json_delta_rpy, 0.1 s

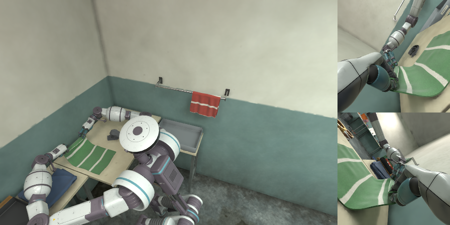R 873 -121 928, 28 56 -78, -30 82 49, 0, tips 19 48 153, 30 62 155, 3 63 155. L 854 73 931, 39 -49 -78, 12 87 -48, 0, tips 18 -50 153, 30 -63 155, 5 -65 155. Base. Camera -344 633 2093, 35 -72 -59, -90 -44 1

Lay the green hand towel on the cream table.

{"right": {"position": {"x": -6.7, "y": -1.2, "z": -5.5}, "rotation": {"roll": -0.5, "pitch": 1.7, "yaw": -0.3}}, "left": {"position": {"x": -6.7, "y": -0.9, "z": -5.6}, "rotation": {"roll": 0.2, "pitch": 1.6, "yaw": 0.0}}}
